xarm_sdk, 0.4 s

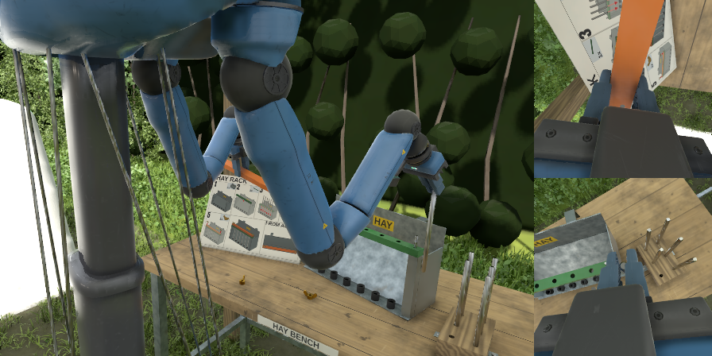R 625 -221 418, 70 -2 -71, -3 -100 0, 11. L 503 493 317, 24 16 -96, -96 -8 -25, 30. Base. Camera -283 -752 687, 57 78 -26, 81 -58 3
right.set_servo_cartesian([625.5, -221.0, 417.7, 180.0, -44.4, -1.8])
right.set_gripper_position(98)
left.set_servo_cartesian([503.2, 492.9, 317.2, -165.1, 7.6, -83.5])
left.set_gripper_position(269)
base.move(0.0, 0.0, 0.0)

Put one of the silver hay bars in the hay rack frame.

right.set_servo_cartesian([629.0, -120.8, 488.0, 179.8, -44.2, 7.9])
right.set_gripper_position(0)
left.set_servo_cartesian([502.6, 492.5, 318.5, -165.1, 7.6, -83.5])
left.set_gripper_position(0)
base.move(-0.1, 0.1, 0.0)
